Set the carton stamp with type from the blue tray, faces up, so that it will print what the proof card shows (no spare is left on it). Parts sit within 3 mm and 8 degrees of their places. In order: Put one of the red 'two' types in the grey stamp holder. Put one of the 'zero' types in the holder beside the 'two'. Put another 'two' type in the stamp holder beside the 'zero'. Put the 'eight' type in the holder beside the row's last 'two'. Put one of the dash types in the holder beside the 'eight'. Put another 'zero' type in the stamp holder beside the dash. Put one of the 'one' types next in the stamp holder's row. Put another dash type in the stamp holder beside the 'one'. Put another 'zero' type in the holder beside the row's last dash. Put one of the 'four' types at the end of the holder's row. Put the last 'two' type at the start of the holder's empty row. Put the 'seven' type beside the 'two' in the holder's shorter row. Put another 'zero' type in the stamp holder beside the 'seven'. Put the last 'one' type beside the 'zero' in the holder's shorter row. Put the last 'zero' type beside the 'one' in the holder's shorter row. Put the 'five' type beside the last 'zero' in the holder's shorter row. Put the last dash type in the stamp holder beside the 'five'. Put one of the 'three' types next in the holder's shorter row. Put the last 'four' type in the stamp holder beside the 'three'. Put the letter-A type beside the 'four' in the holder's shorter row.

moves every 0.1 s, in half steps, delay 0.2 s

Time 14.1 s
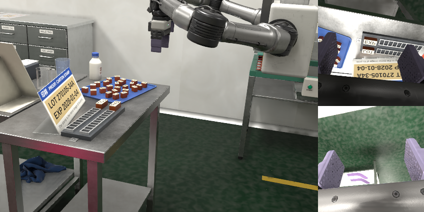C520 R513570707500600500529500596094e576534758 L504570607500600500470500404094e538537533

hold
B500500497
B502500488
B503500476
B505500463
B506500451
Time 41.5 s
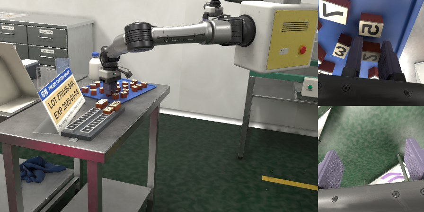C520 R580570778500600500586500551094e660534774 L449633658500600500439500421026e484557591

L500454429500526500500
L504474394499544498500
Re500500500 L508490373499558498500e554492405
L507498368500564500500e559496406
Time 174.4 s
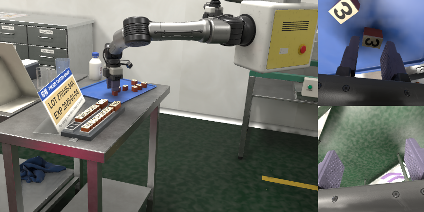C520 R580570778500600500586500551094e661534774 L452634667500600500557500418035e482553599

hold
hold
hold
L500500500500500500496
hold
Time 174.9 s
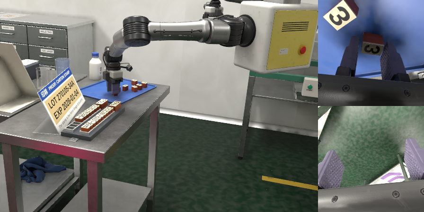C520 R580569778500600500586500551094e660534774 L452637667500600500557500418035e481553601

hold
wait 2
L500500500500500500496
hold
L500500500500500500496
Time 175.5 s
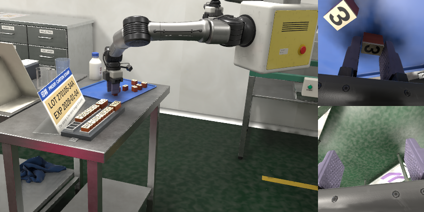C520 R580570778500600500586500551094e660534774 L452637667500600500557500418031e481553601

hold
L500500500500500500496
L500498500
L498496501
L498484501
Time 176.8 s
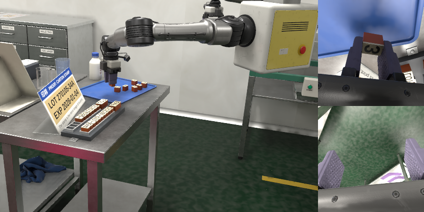C520 R579569778500600500586500551094e660534774 L449622656500600500561500420027e486553587

L470502365500472500500e551526423
L470502365500472500500e553526429
L472502364500472500500e548526441
L472500364498472501500
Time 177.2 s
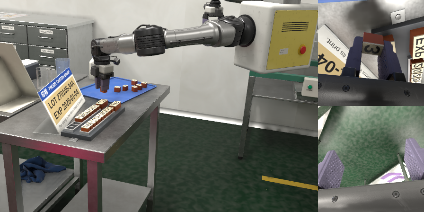C520 R580570778500600500586500551094e661534774 L443622628500600500574500433027e496557568

L471500367498472501500
L470500365498474501500
L471500367500474500500
L472502369500474500500e517510482
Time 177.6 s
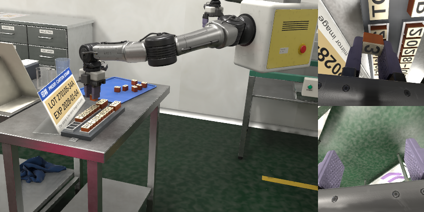C520 R580570778500600500586500551094e661533774 L437622600500600500586500449027e505561558

L473504373500476500500e513510490
L476510394498482501500e502508499
L482516426498488501500
L490520461498494501500
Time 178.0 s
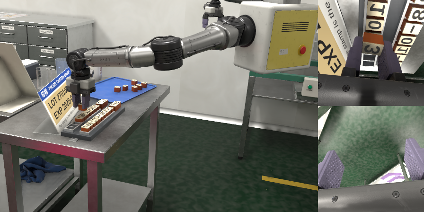C520 R580570778500600500586500551094e660534774 L432622573501600501594500465027e510563553

hold
L497502499
hold
hold
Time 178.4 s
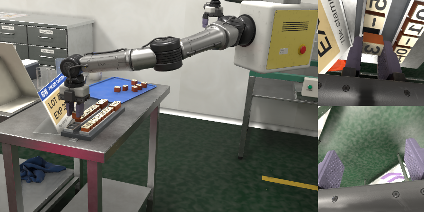C520 R580570778500600500586500551094e660534774 L429625563500600500596500471027e509563554

L501514502
L501526502
L500528500
L498522501
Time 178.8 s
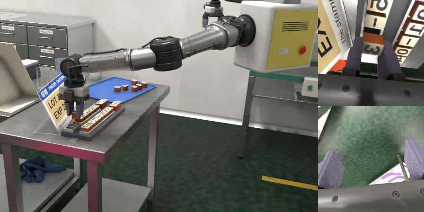C520 R579570778500600500586500551094e660534774 L429626563500600500596500471027e509563554

L500518500
L500514500
L500514500
L500510500
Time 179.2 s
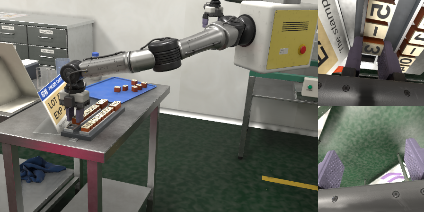C520 R580570778500600500586500551094e660534774 L429631563500600500596500471027e508564555

hold
hold
hold
hold
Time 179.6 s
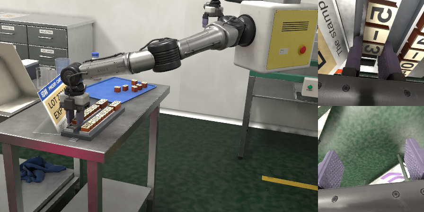C520 R579570778500600500586500551094e660534774 L429633563500600500596500471027e507565556

L500502500
hold
hold
L502502499500500500510
L502502499500500500506
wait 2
L500502500
hold
L499488503
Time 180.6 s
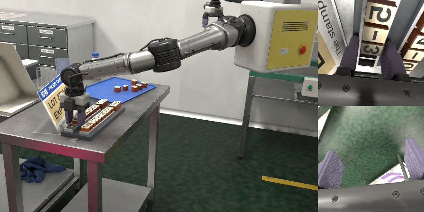C520 R580570778500600500586500551094e660534774 L429633563500600500596500471033e507565556

L501468502
L507456522500504500500
L516458559500510500500
L526470597500520500500e506496491
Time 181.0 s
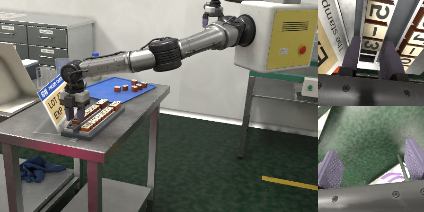C520 R580569778500600500586500551094e660534774 L429629563500600500596500471033e508564555

L531484617500532500500
L533496624500542500500
L533500624500550500500
L533500628502556499500e472498527
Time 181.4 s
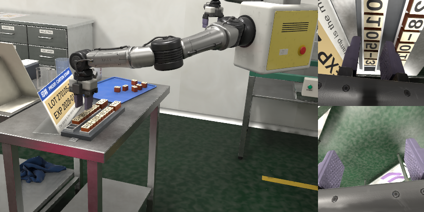C520 R580570778500600500586500551094e660534774 L435624583500600500589500455033e510563553

L533500628502558499500
L533500628502556499500
L534502625500556500500
L533500624500556500500
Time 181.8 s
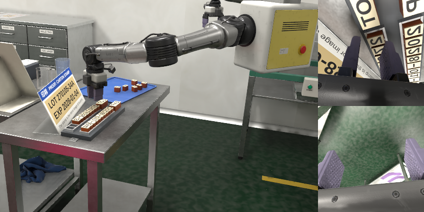C520 R580569778500600500586500551094e660533774 L441624609500600500565500424033e505561558

L531500625500556500500
L534500625501556497500
L534498625502556499500
L534498625500556500500
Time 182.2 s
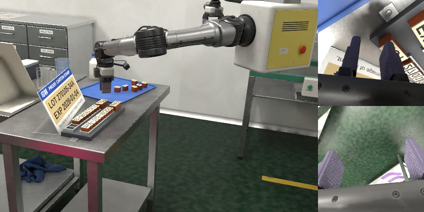C520 R580570778500600500586500551094e660534774 L447624631500600499535500406033e496557569

L532500626500556500500
L532500626500556500500
L533500624500554500500e467480606
L533504621502548499500e473480607
